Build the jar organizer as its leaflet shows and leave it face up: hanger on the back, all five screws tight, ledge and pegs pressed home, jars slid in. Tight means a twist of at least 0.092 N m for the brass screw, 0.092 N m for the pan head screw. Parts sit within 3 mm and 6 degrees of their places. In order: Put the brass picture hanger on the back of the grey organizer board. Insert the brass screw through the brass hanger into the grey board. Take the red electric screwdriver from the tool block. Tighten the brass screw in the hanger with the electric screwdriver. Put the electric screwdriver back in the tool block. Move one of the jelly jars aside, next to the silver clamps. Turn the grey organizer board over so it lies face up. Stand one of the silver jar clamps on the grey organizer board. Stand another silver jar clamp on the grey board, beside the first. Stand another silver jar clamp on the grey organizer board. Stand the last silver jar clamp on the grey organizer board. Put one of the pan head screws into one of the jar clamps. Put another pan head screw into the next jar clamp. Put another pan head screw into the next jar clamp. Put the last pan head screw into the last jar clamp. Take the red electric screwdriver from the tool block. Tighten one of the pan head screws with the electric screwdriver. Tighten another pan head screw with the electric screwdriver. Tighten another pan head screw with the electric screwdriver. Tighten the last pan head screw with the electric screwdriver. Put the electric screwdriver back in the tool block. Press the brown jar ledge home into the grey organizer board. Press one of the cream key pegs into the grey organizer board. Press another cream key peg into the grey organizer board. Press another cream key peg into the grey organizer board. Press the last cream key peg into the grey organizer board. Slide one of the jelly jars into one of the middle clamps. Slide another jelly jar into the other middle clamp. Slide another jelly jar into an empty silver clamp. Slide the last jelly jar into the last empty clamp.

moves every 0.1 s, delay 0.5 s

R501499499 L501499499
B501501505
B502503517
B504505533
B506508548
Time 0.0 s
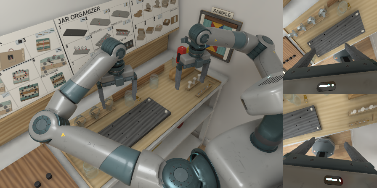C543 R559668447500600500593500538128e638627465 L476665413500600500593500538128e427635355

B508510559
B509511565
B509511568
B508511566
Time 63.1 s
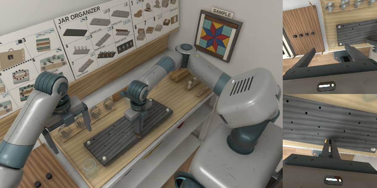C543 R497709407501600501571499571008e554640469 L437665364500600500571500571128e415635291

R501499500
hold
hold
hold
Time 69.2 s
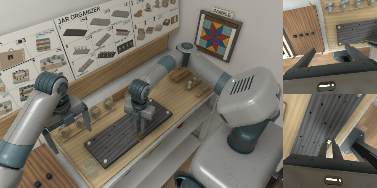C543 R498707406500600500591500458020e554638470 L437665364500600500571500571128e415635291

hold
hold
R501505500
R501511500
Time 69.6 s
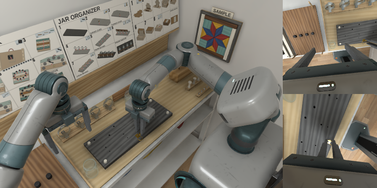C543 R498707406500600500581500442020e555638470 L437665364500600500571500571128e415635291

R501515500
R502513500
R502508500
hold
hold
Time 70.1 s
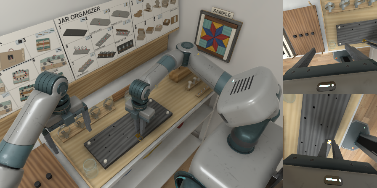C543 R498708406500600500581500441020e555638470 L437665364500600500571500571128e415635291

R501499500500500500480
hold
hold
hold
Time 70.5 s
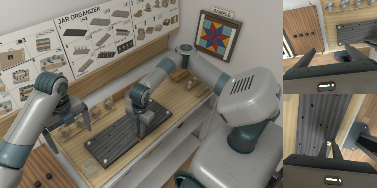C543 R498713406500600500581500441020e554641470 L437665364500600500571500571128e415635291

hold
hold
R501500500500496501500
R501500500500491500500
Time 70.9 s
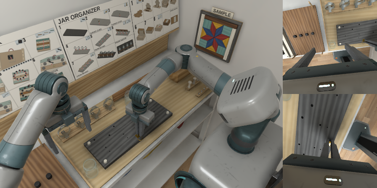C543 R498713406500600500581500441008e554641470 L437665364500600500571500571128e415635291

R501500500500485500500
R501499500500481500500
R501499500500479500500
R501499499500478501500
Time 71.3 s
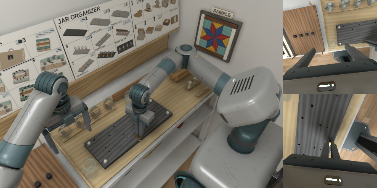C543 R498713406500600500581500441008e554641470 L437665364500600500571500571128e415635291

R501499500500478500500
R501499500500478500500
R501499500500478500500
R502499500500478500500
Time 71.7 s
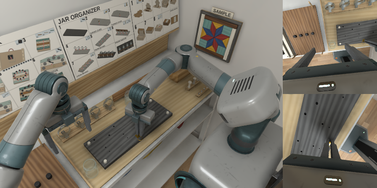C543 R498713406500600500589500455008e554641470 L437665364500600500571500571128e415635291

R502499500500478500500
R502499500500478500500
R501499500500478500500
R501499500500478500500e499497499
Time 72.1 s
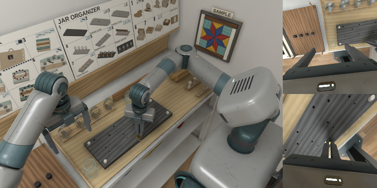C543 R498713406500600500598500481008e554642470 L437665364500600500571500571128e415635291

R501499500500478500500
R501499500500478500500
R502499499500478500500
R502499500500478501500
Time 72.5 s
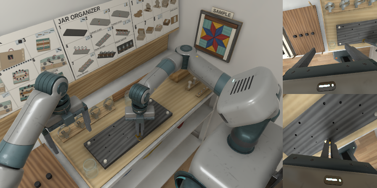C543 R498713406500600500600500509008e554642470 L437665364500600500571500571128e415635291

R502499500500478501500
R502499500500479500500
R502499500500483500500
R502499500500488500500
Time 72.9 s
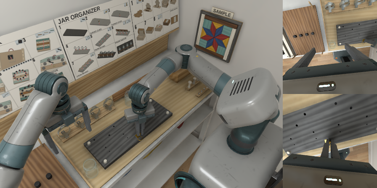C543 R498713406500600500593500537008e554641470 L437665364500600500571500571128e415635291

R502499500500493500500
hold
hold
hold
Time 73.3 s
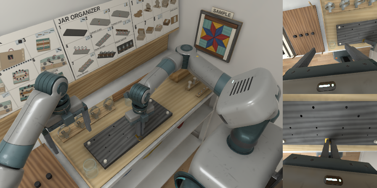C543 R498713406499600500579501561008e555641470 L437665364500600500571500571128e415635291

hold
R502498500
R502496500
R502493500
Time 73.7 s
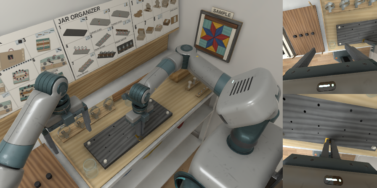C543 R498712406500600499572501570008e555642470 L437665364500600500571500571128e415635291

R501492500
R501492500
R501492500
R501492500
R501493500
hold
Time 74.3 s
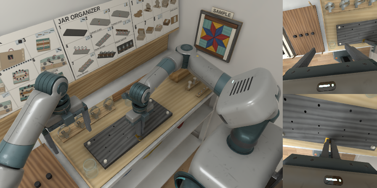C543 R498711406500600500572501570008e555641470 L437665364500600500571500571128e415635291

hold
hold
R503488501 L510506506500500500460e501493505
R507478505 L521513513500501500460e502486509
